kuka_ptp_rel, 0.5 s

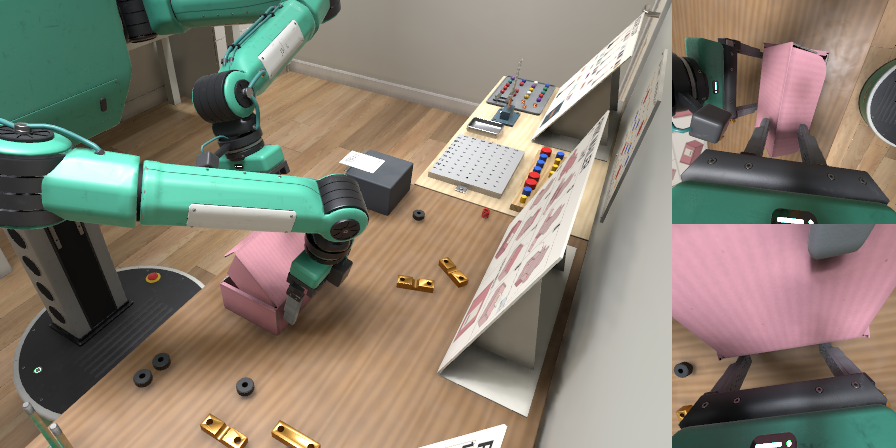R joints 90 4 -110 51 -67 85 45, 691 -17 39, -24 0 -97, 2 100 0, 100. L joints 100 22 -102 106 76 -77 -5, 591 23 134, 35 -1 -94, -94 2 -35, 42. Torso joints 578. Base. Camera 992 -473 632, -38 68 -63, 86 50 2

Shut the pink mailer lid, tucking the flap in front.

R: PTP_REL {A1 0.03, A2 0.04, A3 0.00, A4 0.17, A5 0.00, A6 -0.04, A7 0.12}
L: PTP_REL {A1 -2.64, A2 -0.20, A3 -1.59, A4 0.34, A5 -3.71, A6 1.45, A7 1.82}
L: GRIP(33.3)
